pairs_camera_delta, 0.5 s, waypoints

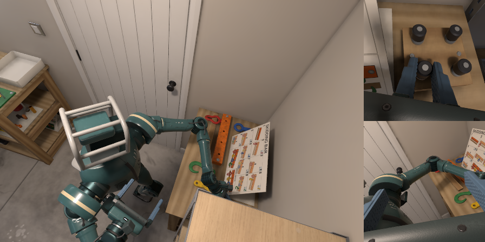R -125 246 692, 45 -58 68, 83 55 -8, 110. L 251 444 1107, 56 73 39, -54 68 -50, 21. Base. Camera 2063, 7 -56 -83

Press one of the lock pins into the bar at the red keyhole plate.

R: position x=+0 y=+0 z=+0 | L: position x=+1 y=-57 z=-51 rotation rx=+0.0 ry=-0.9 rz=-1.2 grip=-21 | base forward=+0 left=+0 turn_left=+0.0
